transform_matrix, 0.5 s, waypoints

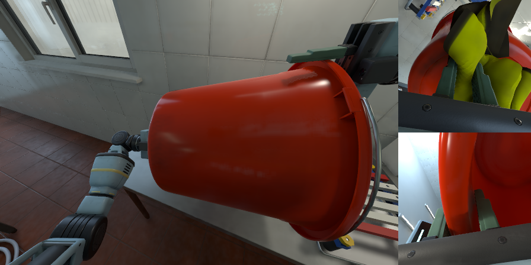R 432 -167 548, 15 98 -14, -2 -14 -99, 29. L 542 106 243, -16 -99 5, 53 -4 85, 21. Base. Head 0 40. Camera 179 0 615, 77 0 -64, 0 -100 0
right matrix: 0.988 -0.024 0.150 0.432 -0.152 -0.136 0.979 -0.167 -0.003 -0.990 -0.138 0.548; gripper: 0.029
left matrix: 0.833 0.529 -0.163 0.542 -0.166 -0.043 -0.985 0.106 -0.528 0.848 0.052 0.243; gripper: 0.021
base: 0.000 0.000 0.000
head: 0.001 0.697

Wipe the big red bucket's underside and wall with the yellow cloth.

right matrix: 0.989 -0.017 0.150 0.431 -0.151 -0.103 0.983 -0.167 -0.002 -0.995 -0.104 0.551; gripper: 0.000
left matrix: 0.960 0.225 -0.167 0.469 -0.173 0.010 -0.985 0.117 -0.219 0.974 0.049 0.225; gripper: 0.013
